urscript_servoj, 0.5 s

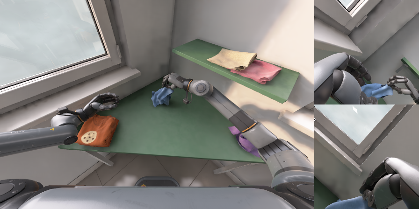R joints 26 47 -30 97 -88 25 138, 613 -46 986, 44 45 -78, 49 61 62, 0, tips 15 46 120, 24 51 123, 6 56 125, -13 49 121. L joints 33 104 -78 133 69 38 87, 471 211 1005, 11 -99 -9, -99 -11 1, 35, tips 17 -21 123, 26 -72 125, 6 -72 125, -15 -72 121. Torso joints 648. Base. Head 0 50. Camera 131 2 1397, 63 0 -77, 0 -100 0
servoj([0.4579, 0.8182, -0.5183, 1.6865, -1.5406, 0.4423, 2.4005]) # right
rq_move(255) # right
set_thumb([0.015, 0.046, 0.120]) # right
set_index([0.024, 0.051, 0.123]) # right
set_middle([0.006, 0.056, 0.125]) # right
set_ring([-0.013, 0.049, 0.121]) # right
servoj([0.5813, 1.8204, -1.3598, 2.3142, 1.1961, 0.6680, 1.5145]) # left
rq_move(163) # left
set_thumb([0.017, -0.021, 0.123]) # left
set_index([0.026, -0.072, 0.125]) # left
set_middle([0.006, -0.072, 0.125]) # left
set_ring([-0.015, -0.072, 0.121]) # left
set_torso([0.648])
set_base([0.000, 0.000, 0.0000])
set_head([0.0013, 0.8807])

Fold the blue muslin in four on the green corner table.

servoj([0.4514, 0.8189, -0.5142, 1.6888, -1.5347, 0.4411, 2.3902]) # right
set_thumb([0.020, 0.063, 0.112]) # right
set_index([0.023, 0.039, 0.118]) # right
set_middle([0.006, 0.047, 0.121]) # right
servoj([0.5818, 1.8168, -1.3583, 2.3142, 1.2004, 0.6658, 1.5099]) # left
set_index([0.026, -0.073, 0.124]) # left
set_ring([-0.014, -0.072, 0.121]) # left
set_base([-0.083, 0.010, -0.2535])
